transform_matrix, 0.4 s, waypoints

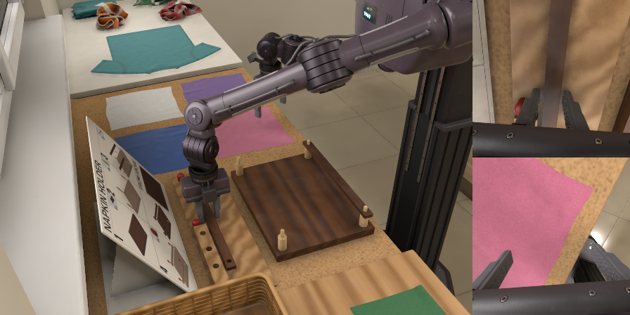R 270 -339 61, 0 0 -100, -90 -43 0, 110. L 593 41 18, 0 0 -100, -100 -1 0, 31. Base. Camera 763 900 814, -23 -78 -58, -95 32 -5
right matrix: 0.428 -0.904 -0.004 0.270 -0.904 -0.428 0.000 -0.339 -0.001 0.003 -1.000 0.061; gripper: 0.110
left matrix: 0.005 -1.000 -0.001 0.593 -1.000 -0.005 0.001 0.041 -0.001 0.001 -1.000 0.018; gripper: 0.031
base: 0.000 0.000 0.000

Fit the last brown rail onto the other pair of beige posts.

right matrix: 0.428 -0.904 -0.004 0.270 -0.904 -0.428 0.000 -0.339 -0.002 0.003 -1.000 0.061
left matrix: 0.005 -1.000 -0.002 0.593 -1.000 -0.005 0.002 0.041 -0.002 0.002 -1.000 0.018; gripper: 0.003
